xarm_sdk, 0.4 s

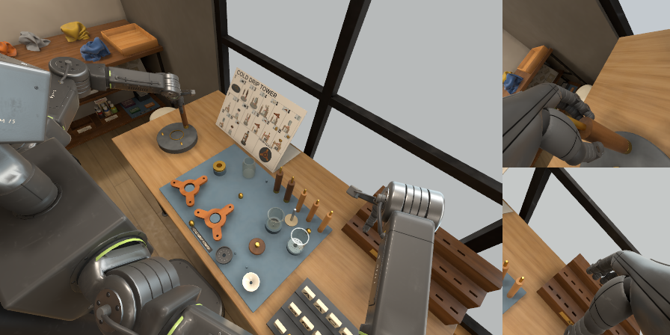R 519 -442 335, 0 0 -100, 100 0 0, 81, tips 13 -10 103, 18 89 104, 3 90 105, -11 90 102, -24 88 86. L 589 418 146, 0 -1 -100, -58 -82 1, 28, tips 12 -19 104, 20 -59 105, 6 -60 105, -8 -34 52, -18 -34 46. Base. Camera 126 -377 820, 48 39 -78, 65 -76 3
right.set_servo_cartesian([518.9, -441.8, 334.7, -179.9, 0.1, 89.9])
right.set_gripper_position(850)
right.move_thumb(12.6, -10.4, 103.3)
right.move_index(17.7, 89.0, 104.3)
right.move_middle(3.3, 89.6, 105.3)
right.move_ring(-10.5, 89.9, 102.2)
right.move_little(-23.7, 87.8, 85.8)
left.set_servo_cartesian([589.3, 418.3, 145.9, 179.5, -0.3, -35.3])
left.set_gripper_position(300)
left.move_thumb(12.4, -18.9, 104.4)
left.move_index(20.0, -59.4, 105.2)
left.move_middle(5.7, -60.4, 105.4)
left.move_ring(-8.3, -34.4, 51.5)
left.move_little(-18.1, -33.6, 46.3)
base.move(0.0, 0.0, 0.0)

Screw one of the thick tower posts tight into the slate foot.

right.set_servo_cartesian([519.3, -442.2, 334.7, -179.8, 0.0, 90.0])
left.set_servo_cartesian([590.4, 417.3, 146.7, 180.2, 0.3, 7.9])
left.set_gripper_position(304)
left.move_thumb(11.7, -19.4, 104.4)
left.move_index(20.0, -60.4, 105.2)
left.move_middle(5.7, -59.6, 105.3)
left.move_ring(-8.3, -34.4, 53.1)
left.move_little(-18.2, -33.5, 47.9)
base.move(0.1, 0.0, 0.0)
